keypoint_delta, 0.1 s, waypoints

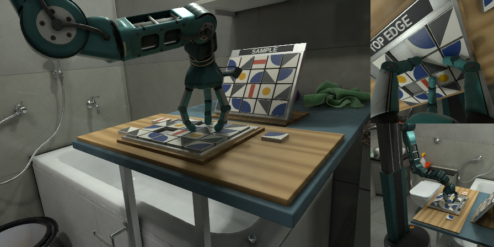R 40 160 631, -1 100 2, -21 1 -98, 54, tips 0 -35 152, 30 17 153, -32 18 153. Base. Camera 211, -2 24 97, 100 8 0

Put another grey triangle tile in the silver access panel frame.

R515489495499500505498500496t500501500i501501500m500500499 B500500500
